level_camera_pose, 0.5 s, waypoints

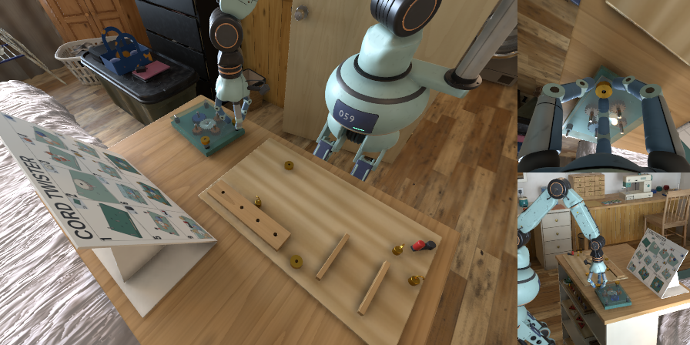R -77 452 573, 0 100 0, -68 -1 -73, 32, tips 0 -24 146, 20 12 147, -21 12 147. Base. Camera 1306, -1 78 63, 100 2 0
R481613393500600500432499427032t500500500i500500500m500500500 B500500500

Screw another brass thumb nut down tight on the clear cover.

R481613393499600500542500409032
